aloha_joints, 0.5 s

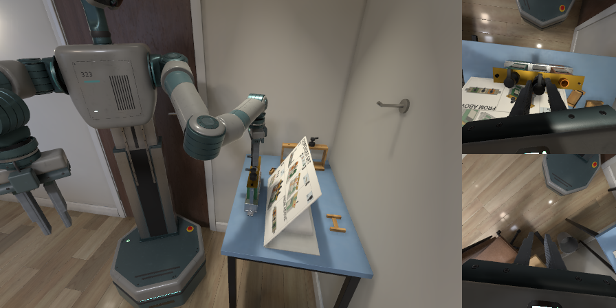R joints 90 24 -89 102 -89 91 -123, 582 -58 1066, 0 0 -100, -36 93 1, 26. L joints 75 3 103 137 -70 -93 -61, 239 533 944, 0 1 -100, -99 17 0, 32. Torso joints 801. Base. Camera 1012 246 1431, -85 20 -48, 23 97 -1
[1.304, 0.057, 1.799, 2.389, -1.226, -1.618, -1.069, 0.25, 1.576, 0.415, -1.547, 1.775, -1.561, 1.590, -2.146, 0.21, 0.801, 0.000, 0.000, 0.000]

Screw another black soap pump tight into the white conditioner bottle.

[1.297, 0.058, 1.810, 2.379, -1.213, -1.614, -1.062, 0.00, 1.576, 0.415, -1.547, 1.775, -1.561, 1.590, -2.146, 0.21, 0.801, 0.000, 0.000, 0.000]
